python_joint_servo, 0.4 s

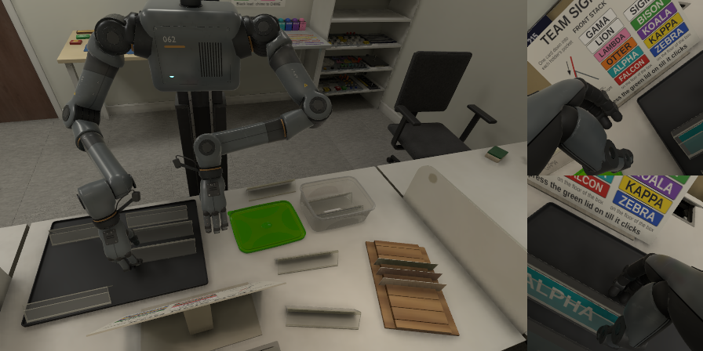R joints 7 36 -29 99 34 -64 31, 509 -216 37, -29 18 -94, 96 8 -28, 42, tips 17 18 124, 26 76 124, 6 77 124, -13 41 66. L joints 48 39 -81 113 17 -82 97, 497 13 137, -2 0 -100, -99 -10 2, 39, tips 17 -19 124, 26 -75 125, 6 -75 124, -15 -75 121. Torso joints 729. Base. Camera 1032 29 814, -71 18 -68, 18 98 7
right.servo_j([0.125, 0.630, -0.501, 1.731, 0.594, -1.118, 0.547])
right.gripper.move(0.042)
right.move_thumb(0.017, 0.018, 0.124)
right.move_index(0.026, 0.076, 0.124)
right.move_middle(0.006, 0.077, 0.124)
right.move_ring(-0.013, 0.041, 0.066)
left.servo_j([0.842, 0.682, -1.422, 1.970, 0.288, -1.434, 1.697])
left.gripper.move(0.039)
left.move_thumb(0.017, -0.019, 0.124)
left.move_index(0.026, -0.075, 0.125)
left.move_middle(0.006, -0.075, 0.124)
left.move_ring(-0.015, -0.075, 0.121)
torso.move(0.729)
base.move(0.000, 0.000, 0.000)

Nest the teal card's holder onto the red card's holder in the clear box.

right.servo_j([0.125, 0.631, -0.500, 1.735, 0.594, -1.122, 0.549])
right.gripper.move(0.043)
right.move_thumb(0.017, 0.017, 0.124)
right.move_index(0.026, 0.077, 0.124)
right.move_ring(-0.013, 0.041, 0.067)
left.servo_j([0.878, 0.415, -1.474, 1.668, 0.275, -1.392, 1.728])
left.move_index(0.026, -0.074, 0.124)
left.move_ring(-0.015, -0.074, 0.121)
torso.move(0.728)
